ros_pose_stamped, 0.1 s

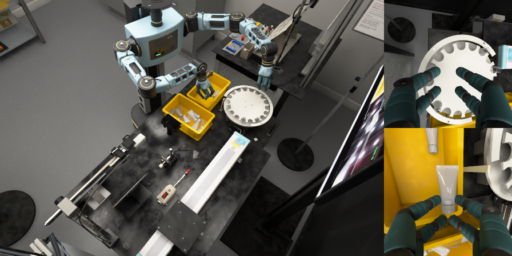R 451 77 905, 28 12 -95, 92 24 31, 19, tips 19 -18 130, 19 18 131, -19 9 128, -19 -9 128. L 649 332 1013, 33 -11 -94, 28 -94 21, 24, tips 19 20 131, 19 -20 131, -19 -20 131, -19 20 131. Base. Camera 1145 -636 2110, -39 35 -85, 60 80 5
right_pose: {position: {x: 0.4508, y: 0.0766, z: 0.9049}, orientation: {x: 0.603, y: 0.782, z: 0.136, w: 0.077}}
right_gripper: {position: 0.0193}
right_thumb: {thumb_x: 0.0186, thumb_y: -0.0175, thumb_z: 0.1302}
right_index: {index_x: 0.0186, index_y: 0.0180, index_z: 0.1309}
right_middle: {middle_x: -0.0186, middle_y: 0.0091, middle_z: 0.1282}
right_ring: {ring_x: -0.0186, ring_y: -0.0093, ring_z: 0.1283}
left_pose: {position: {x: 0.6486, y: 0.3318, z: 1.0130}, orientation: {x: 0.972, y: 0.155, z: 0.156, w: 0.082}}
left_gripper: {position: 0.0238}
left_thumb: {thumb_x: 0.0186, thumb_y: 0.0201, thumb_z: 0.1308}
left_index: {index_x: 0.0186, index_y: -0.0199, index_z: 0.1312}
left_middle: {middle_x: -0.0186, middle_y: -0.0199, middle_z: 0.1308}
left_ring: {ring_x: -0.0186, ring_y: 0.0203, ring_z: 0.1309}
base: {forward: 0.0000, left: 0.0000, turn_left: 0.000}

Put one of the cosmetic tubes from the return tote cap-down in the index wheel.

right_pose: {position: {x: 0.4886, y: 0.0871, z: 0.9531}, orientation: {x: 0.640, y: 0.743, z: 0.195, w: -0.013}}
right_gripper: {position: 0.0042}
right_thumb: {thumb_x: 0.0186, thumb_y: -0.0125, thumb_z: 0.1288}
right_index: {index_x: 0.0186, index_y: 0.0084, index_z: 0.1283}
right_middle: {middle_x: -0.0186, middle_y: 0.0088, middle_z: 0.1281}
right_ring: {ring_x: -0.0186, ring_y: -0.0092, ring_z: 0.1284}
left_pose: {position: {x: 0.6088, y: 0.2729, z: 1.0346}, orientation: {x: 0.941, y: 0.165, z: 0.168, w: 0.241}}
left_gripper: {position: 0.0256}
left_thumb: {thumb_x: 0.0186, thumb_y: 0.0226, thumb_z: 0.1308}
left_index: {index_x: 0.0186, index_y: -0.0224, index_z: 0.1312}
left_middle: {middle_x: -0.0186, middle_y: -0.0225, middle_z: 0.1309}
left_ring: {ring_x: -0.0186, ring_y: 0.0222, ring_z: 0.1308}
